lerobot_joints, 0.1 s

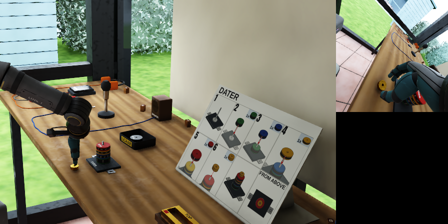R joints 69 11 29 108 34 71 -111, 378 -154 841, 0 0 -100, 56 83 0, 37, tips 13 14 104, 20 64 105, 6 64 105. Torso joints 370. Base. Camera -360 -1284 1459, 67 67 -33, 71 -70 4
{"j1.pos": 69.3, "j2.pos": 10.5, "j3.pos": 28.8, "j4.pos": 108.5, "j5.pos": 33.9, "j6.pos": 70.7, "j7.pos": -110.8, "grip.pos": 46, "thumb_x.pos": 12.9, "thumb_y.pos": 14.4, "thumb_z.pos": 104.3, "index_x.pos": 20.0, "index_y.pos": 63.8, "index_z.pos": 105.2, "middle_x.pos": 5.7, "middle_y.pos": 63.6, "middle_z.pos": 104.8, "t1.pos": 369.7, "forward.pos": 0.0, "left.pos": 0.0, "turn_left.pos": 0.0}

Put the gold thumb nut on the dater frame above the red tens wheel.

{"j1.pos": 69.1, "j2.pos": 10.7, "j3.pos": 28.8, "j4.pos": 109.1, "j5.pos": 34.0, "j6.pos": 70.0, "j7.pos": -111.0, "grip.pos": 46, "thumb_x.pos": 13.1, "thumb_y.pos": 14.3, "thumb_z.pos": 104.3, "index_x.pos": 20.0, "index_y.pos": 64.3, "index_z.pos": 105.0, "middle_x.pos": 5.6, "middle_y.pos": 64.0, "middle_z.pos": 104.6, "t1.pos": 369.7, "forward.pos": 0.1, "left.pos": -0.1, "turn_left.pos": 0.0}
